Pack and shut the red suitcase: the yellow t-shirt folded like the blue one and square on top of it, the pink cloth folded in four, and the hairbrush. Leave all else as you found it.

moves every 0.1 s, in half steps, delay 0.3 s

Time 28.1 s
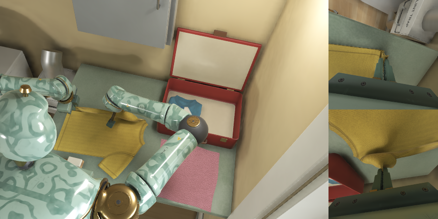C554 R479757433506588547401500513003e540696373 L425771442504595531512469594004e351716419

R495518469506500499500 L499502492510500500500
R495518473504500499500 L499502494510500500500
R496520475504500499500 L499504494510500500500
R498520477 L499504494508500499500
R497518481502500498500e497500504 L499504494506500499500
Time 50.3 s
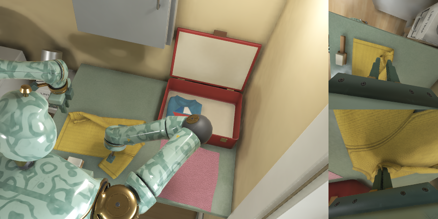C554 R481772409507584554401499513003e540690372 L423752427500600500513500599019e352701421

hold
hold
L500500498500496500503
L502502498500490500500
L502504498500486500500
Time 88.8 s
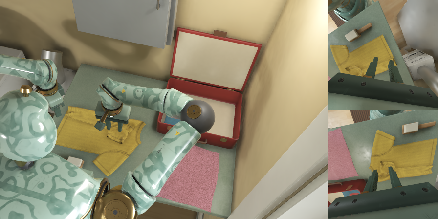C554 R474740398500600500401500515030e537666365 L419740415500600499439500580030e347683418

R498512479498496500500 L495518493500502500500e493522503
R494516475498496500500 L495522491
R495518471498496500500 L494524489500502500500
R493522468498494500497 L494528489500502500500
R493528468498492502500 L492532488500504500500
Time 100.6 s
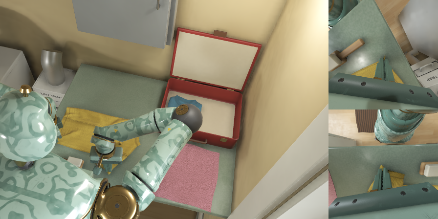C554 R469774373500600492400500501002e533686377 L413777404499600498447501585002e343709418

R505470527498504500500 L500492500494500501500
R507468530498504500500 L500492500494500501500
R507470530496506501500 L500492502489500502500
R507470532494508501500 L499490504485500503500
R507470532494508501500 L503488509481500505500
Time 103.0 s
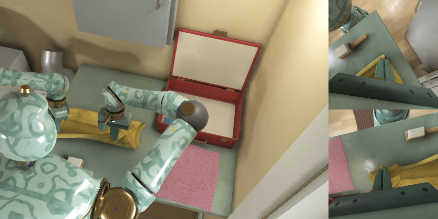C554 R473754395497598480401500517002e535676372 L414770411490593463445526580002e350705420

R499510494
R499510494 L500500500
R501510496 L500502500
R500510500498502502500
R502510502 L500500502
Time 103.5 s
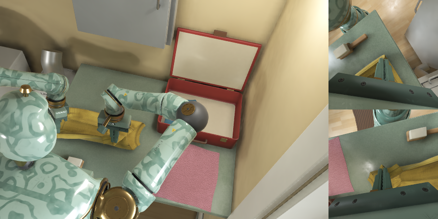C554 R473756394497598480401500517002e535677372 L414770411490593463445526580002e350705420

R501508506496504501500 L499500504496500501500
R502508511496504501500 L501500504491500503500
R503508517494504501500 L501500504489500502500
R504506521494504501500 L501500506489500502500
R506506523496506501500e488500508 L501500508489500502500
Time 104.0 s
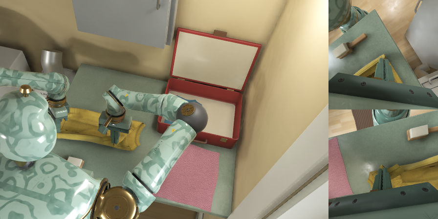C554 R473759395495597477402500519002e536679373 L414770412490592462445527579002e350705420

R506508525496506501500e488500508 L501500508489500502500
R506508525496506501500e490512510 L503500509487500502500
R506508525494506501500 L503500509487500504500
R506510523494506501500 L503500507489500504500
R504510521494506501500 L501500506493500503500
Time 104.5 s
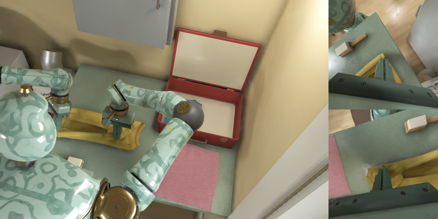C554 R475761401493596472403500523002e533681375 L415771414488587453445534576002e353706421

R503512519494508501500 L499502504494500501500
R505512519493508503500 L499502504494500501500
R505512519493508503500 L501502504491500503500
R505512519496506501500 L501502504493500503500
R503512517496506501500 L502502502494500501500
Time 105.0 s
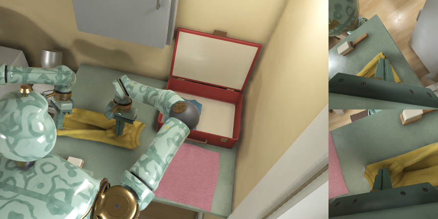C554 R476764407490594467404500529002e531685378 L415771416486583446444538573002e357706422

R503512515496506501500 L502502502494500501500
R503510515496506501500 L500502502
R504510513496506501500 L500502502496500501500
R502510511496506501500 L500502500496500501500
R502508511496504501500 L500502500496500501500
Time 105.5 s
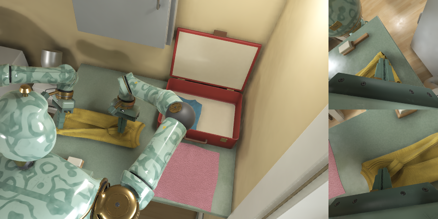C554 R477768412486592463406500534002e529689380 L416772417484579440443542571002e360708422

R503506509 L500502500
R501504506498502500500 L500502500498500500500
hold
R500500500
hold
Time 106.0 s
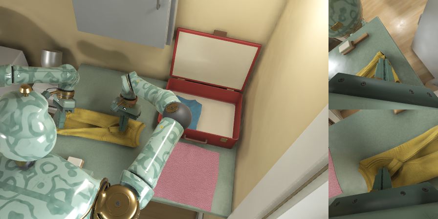C554 R478770415483590460407500538002e526692382 L416773417483577438443544569002e362708422

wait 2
R499494494502498500500 L498498498502500500500
R498486489504496499500 L499496496504500499500
R497480485506496499500 L499496496506500499500
R495478481506494499500 L499496494509500497500
R496474477509492497500 L499494494509500497500
R494474475509490497500 L497494493511500496500
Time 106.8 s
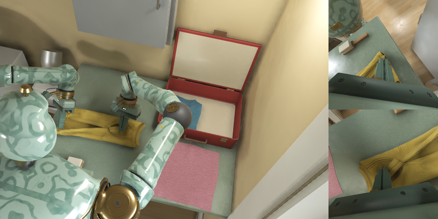C554 R477769414484591460407500537002e527691382 L416772417484578439443543570002e361708422

R493474472511490498500 L497494491513500496500
R491474468511490496500 L500496490515500497500
R492476466513488496500 L500496490515500497500
R492480464513486496500 L498496489515500497500
R493486462513486496500 L496498489515500497500
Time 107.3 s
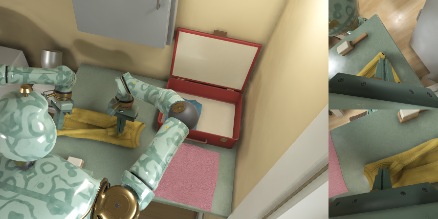C554 R476763408489594467405499530002e531685378 L415771416486583446444538574002e357707422

R491490462513488496500 L496498489517500497500
R489498459509492497500 L498498489517500495500
R489504459 L498498487517500495500
R489508459e505500497 L496502487517500497500
R489512457e502500498 L498502489517500497500
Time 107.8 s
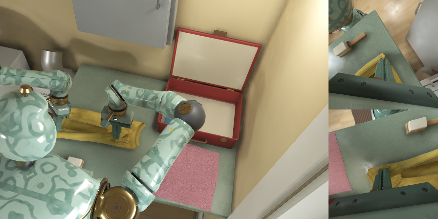C554 R474758399496598478402500518002e534679374 L415771413489591459445529579002e352705421

R491514460500498500500 L498502489515500497500
R490516464502496500500 L498502489515500497500
R491518468504494501500 L498504489515500497500
R493518468506490499500 L498506489513500496500
R495520473506490499500 L498506489513500496500
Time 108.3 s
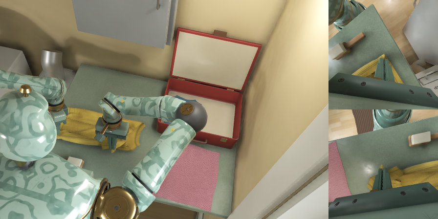C554 R471761388497598480401500516002e535679373 L414771410493596473446519582002e347705419

R494520475506490499500 L497504491513500496500
R496518479506492501500 L497504493511500498500
R495516481504494501500 L499504494509500497500
R497514485504494501500 L499504494506500499500
R498512489 L499502496504500499500
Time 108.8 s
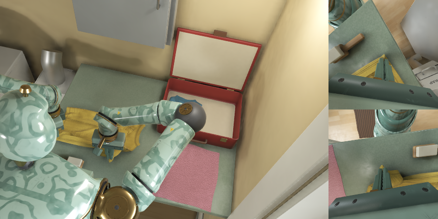C554 R469766381499599484400500509002e534681374 L414773408496599486447510584002e345705419

R499504496 L499500496500500500500
R500498502 L500498498498500502500
R501494508498502500500 L500496502493500503500
R500492510496504499500 L502494502489500502500
R500490512496506499500 L502494502489500502500
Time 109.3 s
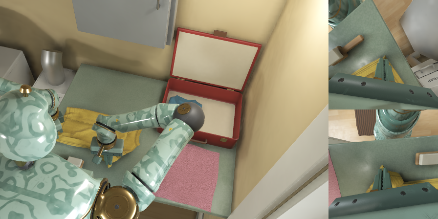C554 R469770377499599487400499505002e534682375 L413774407498599490447507584002e344706418

R500488512498506500500 L499494504487500504500
R501488514498506502500 L499494504485500503500
R501488516496506501500 L501494506485500503500
R501488516494506501500 L501494506485500505500
R499486516494508499500 L501494506483500505500
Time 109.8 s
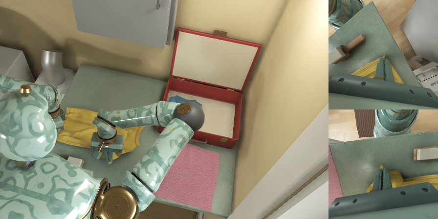C554 R469768380499599485400500509002e534681375 L413773407495598481446513583002e345705419

R499486516496508499500 L503494509483500505500
R501486518496506501500 L503494509483500503500
R503486519494506501500 L503496509485500503500
R501486518494506501500 L503496509487500502500
R499488516494506501500 L502496511489500502500
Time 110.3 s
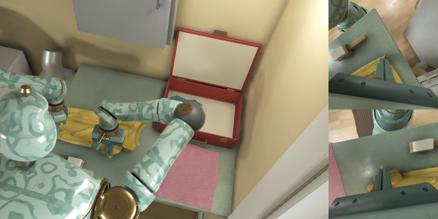C554 R469764385497598481401500515002e534681375 L414771409491594466445523580002e349705420

R501488514493506503500 L502496513489500502500
R501490514493506503500 L502496513489500502500
R502490513494506501500 L502498511491500503500
R500492510496504499500 L503498509491500503500
R500492510496504499500 L503498509493500503500
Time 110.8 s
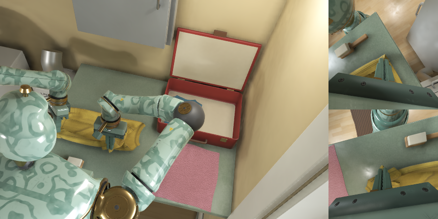C554 R469761390494597475402500521002e534680375 L414770412488589456445531577002e352705421

R501494508496504501500 L501500506496500501500
R501496506 L501500506496500501500
hold
L500498500
hold
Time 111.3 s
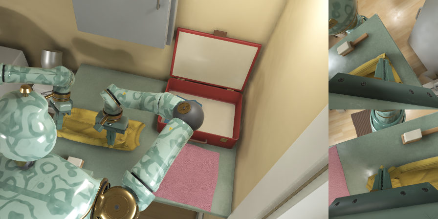C554 R470759393492595470403500525002e533681375 L415770415487585450444535575002e356705422

hold
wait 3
R502500502498502500500 L500498500498500500500
R503502509496504501500 L502500502496500499500
R502504513496504501500 L501500504496500501500
R503504515496506501500 L501500506496500501500
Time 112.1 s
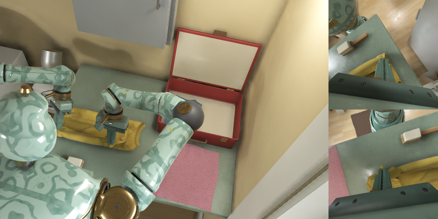C554 R470759393492595470403500525002e533681375 L415770416486585448444536574002e356705422

R503506517493508503500 L501498506494500501500
R505508519493508503500 L503500507491500503500
R506510521493508503500 L503502509491500503500
R506510523491510503500 L503502509491500503500
R506510525491510503500 L501500508491500503500
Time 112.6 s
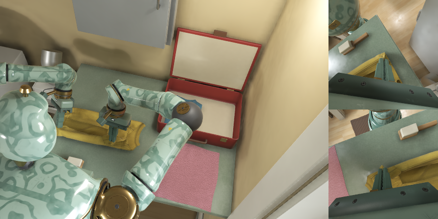C554 R471760397488593466405499530002e533683376 L416770417486582444444539572002e358706422

R505512527491510503500 L503500509491500503500
R505514527 L502502511494500501500
R506514525 L503502509
R508514526 L503504509
R508514524 L503504507
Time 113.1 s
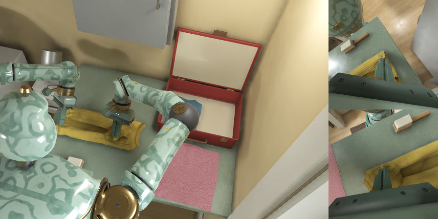C554 R472763404483590460408500538002e531687379 L416771420483577438442544569002e363706423

R506514523 L501504506
R504514521 L501502506
R505512517 L501502506
R505510515 L501502504
R504508511 L502502502
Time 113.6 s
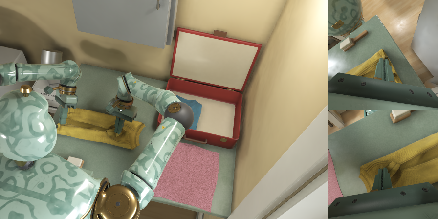C554 R474768411483590459408500538002e528691381 L417772422483576437443544569002e366707423

R501506508
L500500500
R500500502
hold
L500498500
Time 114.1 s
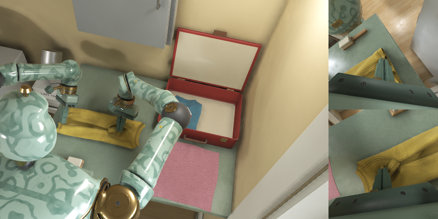C554 R475770414483590460408500538002e525693383 L417772423483576438443544569002e367708423

hold
R500498498500500500510 L500498500500500500510
R500498498500500500507 L500500498500500500507
hold
hold
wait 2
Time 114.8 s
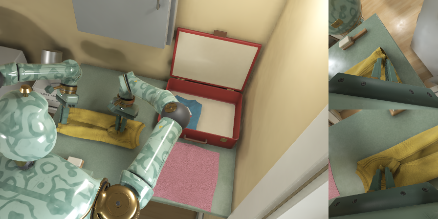C554 R475770414483590460408500538007e525693383 L417772423483576438443544569012e367708423

hold
hold
R500500500500500500509 L498498500500500500508
hold
R500500498500500500508 L500498500500500500508
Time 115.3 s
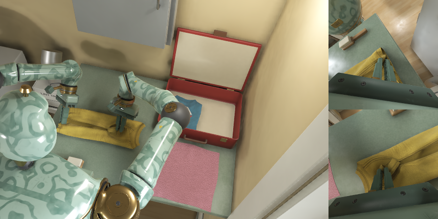C554 R475770414483590460408500538007e525693383 L417772423483576438443544569008e367708423

hold
hold
R500498502 L500500500
L500500502
R499498504 L501498504
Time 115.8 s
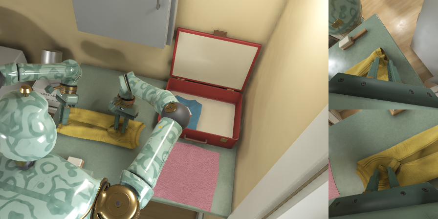C554 R475770414483590460408500538024e525693383 L417772423483576437443544569024e367708423

R501498504 L501498504
R501496506 L501496504e498508498
R501496506 L501496506500500500503e500514498
R501496506 L503496509500500500503e502516498
R503494507500500500503 L503496507e502520498
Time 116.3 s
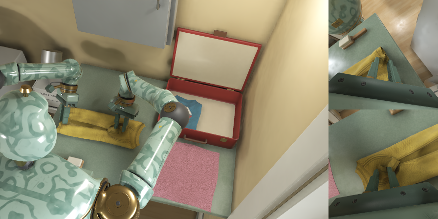C554 R475770416483590460408500538024e525693383 L417772425483576437443544569024e368708423

R505490509 L503492509e499530494
R502484511 L500490512502498500500e497536491
R502478511 L498494510e497526493
R502476511
R501484506
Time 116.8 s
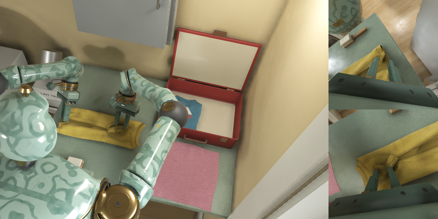C554 R476768418483590460408500538027e524693384 L418771427484576437443544569027e368713422

hold
L500498498
hold
hold
L500496498504500499500
L500492500509500497500
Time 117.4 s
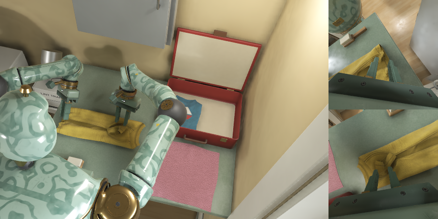C554 R476765420483590459408500538027e523691384 L418770428484577438442544569027e368717422

L498490500511500496500
L498488500513500496500
L500484498515500497500
L500480498517500495500
L500478498519500495500
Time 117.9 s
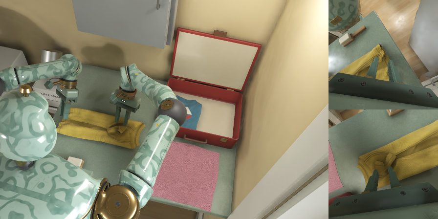C554 R476765420483590459408500538027e523691384 L418769428485581443443540571027e366716422

R500498500 L498476500521500496503
L500472498521504494500
L503468496522510492500
L506466491522512492500
L511464486520514491500
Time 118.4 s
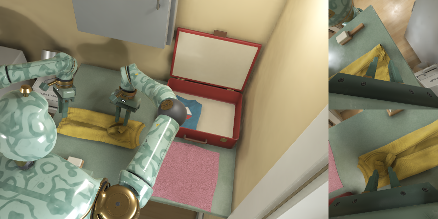C554 R476765420483590459408500538027e523691384 L418764428489590458445530578030e359714421

L515462482520516491500
L518460479520516491503e498486502
L519460475519514493500e502486502
L521460473519512493500
L523462472518512493500
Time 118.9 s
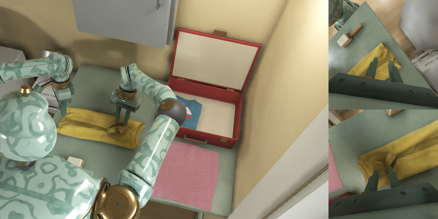C554 R476765420483590459408500538027e522691384 L421754425493597477457518589030e355709421

L521464473516512493500
L521468475513510494500
L518472477511508496500
L516476480509508497500
L511480486507506497500
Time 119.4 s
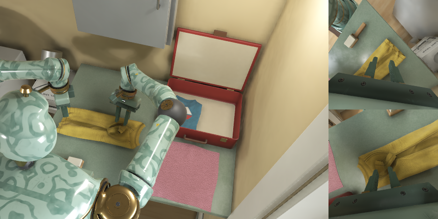C554 R476765420483590459408500538027e522691384 L426744418498600494469505595033e356704422

L506490491
hold
hold
L500498500
hold
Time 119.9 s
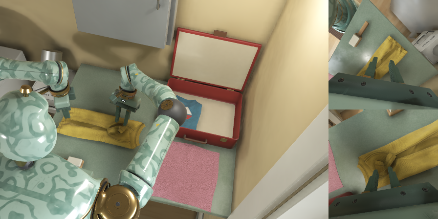C554 R476765420483590459408500538027e522691384 L429740414500600500473500596033e359700422

R501498496504498499500
R501498492509496497500
R502498490515494495500
R502498488518494493500e517476487
R500498486522492492500
R501498484524490492500
R503500482526490490500
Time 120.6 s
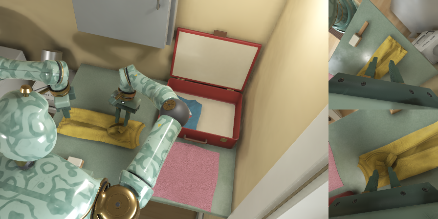C554 R477765419486592465407499536027e525689383 L429740415500600500473500596033e359700422

R503500482528490491500
R501498484530490491500
R499500484528490493500
R499502484528490493500
R500506486527490495500
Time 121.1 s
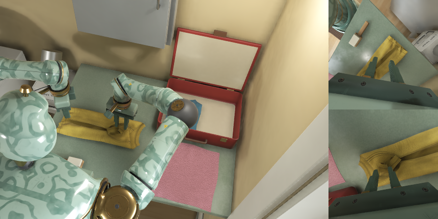C554 R477765415496599486404500528027e530682378 L429740415500600500473500596033e359700422

R499506486525492496500
R498506487521494496500
R499506492515496497500
R501506494511496496500
R501502496506498499500
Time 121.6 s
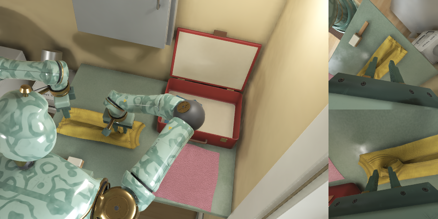C554 R477766411502599511402500519027e534678374 L429740415500600500473500596033e359700422

hold
R500500498500500500500
hold
hold
R498502500
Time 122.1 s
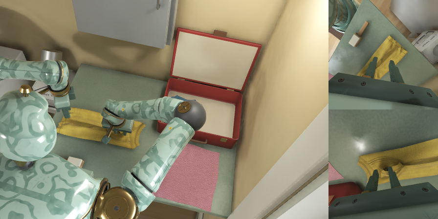C554 R477767410503598520401500517027e534678374 L429740415500600500473500596033e359700422

R496506501
R495510503
R497512504
R498510502
R498508502
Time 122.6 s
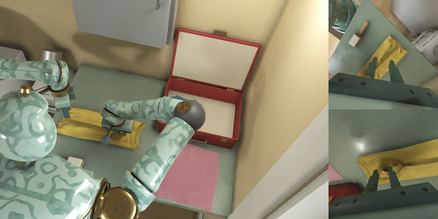C554 R477768410504598520401500517027e533678374 L429740415500600500473500596033e359700422

hold
hold
R500498498500500500494
hold
R498500500
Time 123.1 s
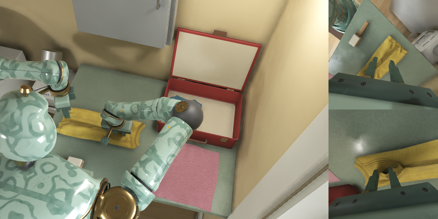C554 R476770411504598520401500517027e533680376 L429740415500600500473500596033e359700422

R498500500
hold
hold
hold
hold
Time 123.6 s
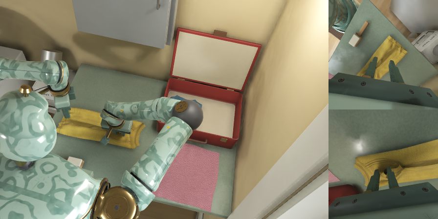C554 R476770411504598520401500517021e532680376 L429740415500600500473500596033e359700422

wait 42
R500498500500500500492
hold
hold
R500500498
R500500498502500500495
hold
hold
hold
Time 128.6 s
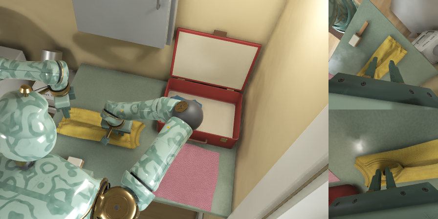C554 R476770411504598520401500517006e532680376 L429740415500600500473500596033e359700422

R500498500500500500495
hold
hold
hold
hold
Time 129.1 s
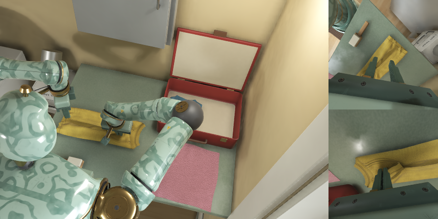C554 R476770411503598521401500517003e533680376 L429740415500600500473500596033e359700422

hold
R500498500498500500500
R500496500494500501500
R501494504492502501500
R503492507487504502500
R503492507485504503500
R503492509483504503500
R503492509481504503500
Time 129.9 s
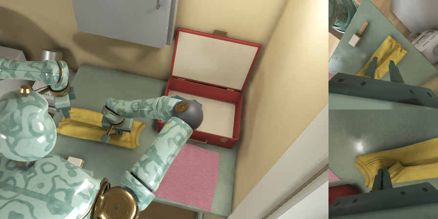C554 R476770412503599516402500518003e533680376 L429740415500600500473500596033e359700422

R504492511479504504500
R504492513479506506500
R506494513477506506500
R506496513477506504500
R504498513477508504500
